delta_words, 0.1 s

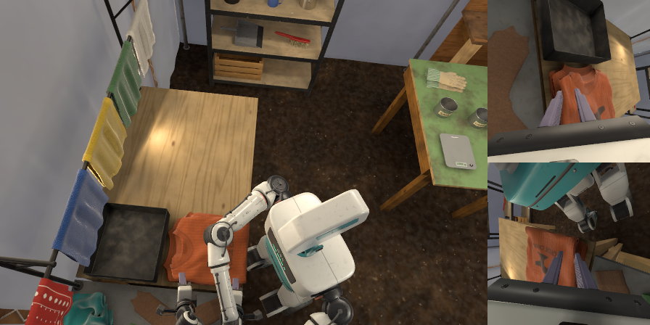R 44 1388 153, 4 80 60, -6 60 -80, 29. L -173 1397 173, -20 75 63, 5 -63 78, 31. Base. Camera 2304, 5 89 45, 100 -6 0

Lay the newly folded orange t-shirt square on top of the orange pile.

R up 13 near 1 tipnear 3 L up 14 near 4 tipnear 4
